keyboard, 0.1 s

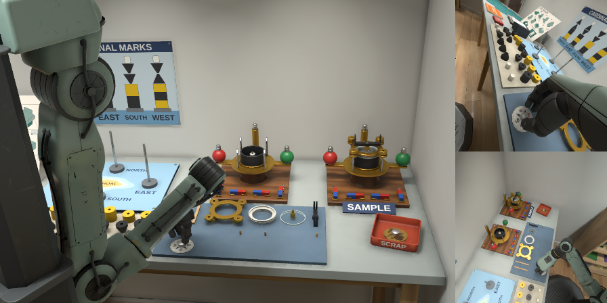R -175 827 1134, -1 100 1, -60 -1 80, 24, tips 19 34 149, 31 77 150, 8 77 150, -13 48 80. Base. Camera 878, -3 46 89, 100 6 0

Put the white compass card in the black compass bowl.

> f6
